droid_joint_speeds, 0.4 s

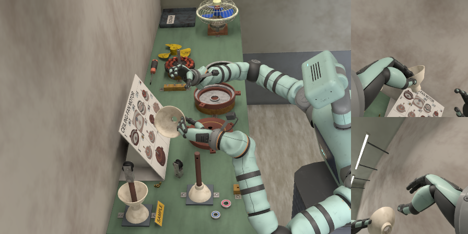R joints 70 79 -33 99 46 22 88, 605 -200 414, 22 97 7, 61 -19 77, 43, tips 12 12 104, 18 67 106, 4 67 106. L joints 83 38 -25 109 50 -67 144, 614 -16 383, 29 -96 -1, -96 -29 -2, 0, tips 14 -35 104, 18 -44 106, 5 -45 105. Torso joints 132. Base. Camera 680 1096 1224, -3 -80 -60, -99 9 -8

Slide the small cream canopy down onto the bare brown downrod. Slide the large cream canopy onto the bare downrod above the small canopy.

[-0.05, 0.47, 0.15, 0.33, 0.53, -0.87, 0.39, 0.47, 0.000, 0.000, 0.000, 0.000, 0.000, 0.000, 0.000, 0.000, 0.000, 0.18, 0.15, -0.25, 0.23, 0.05, -0.50, -0.06, 1.00, 0.001, 0.003, 0.003, 0.000, 0.000, 0.000, -0.001, 0.002, -0.003, 0.001, 0.000, 0.000, 0.000]
